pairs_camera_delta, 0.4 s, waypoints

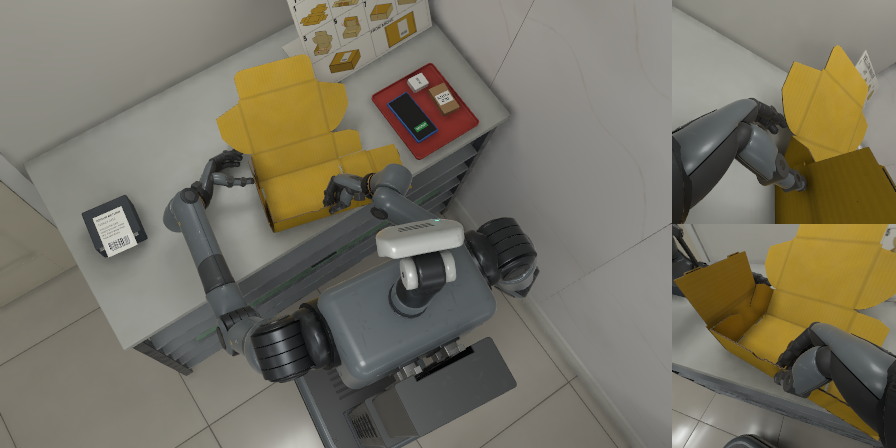R -13 -45 1618, -44 67 61, -53 -73 43, 0, tips 17 38 122, 24 53 124, 6 52 124, -13 51 121. L -247 -148 1642, 90 -19 38, 39 75 -54, 79, tips 17 2 124, 28 -93 125, 6 -95 125, -17 -95 121. Base. Camera 1572, 4 -33 -94

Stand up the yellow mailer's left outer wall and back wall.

R: position x=+0 y=+4 z=+4 rotation rx=-0.8 ry=+0.2 rz=-0.4 thumb thumb_x=+2 thumb_y=+28 thumb_z=-14 index index_x=+0 index_y=-9 index_z=-4 middle middle_x=+0 middle_y=-9 middle_z=-4 ring ring_x=+0 ring_y=-3 ring_z=-1 | L: position x=+12 y=-15 z=+7 rotation rx=+0.0 ry=+6.9 rz=+14.5 grip=-2 thumb thumb_x=+0 thumb_y=-2 thumb_z=+0 index index_x=+0 index_y=-1 index_z=+0 middle middle_x=+0 middle_y=+0 middle_z=+0 ring ring_x=+0 ring_y=-1 ring_z=+1
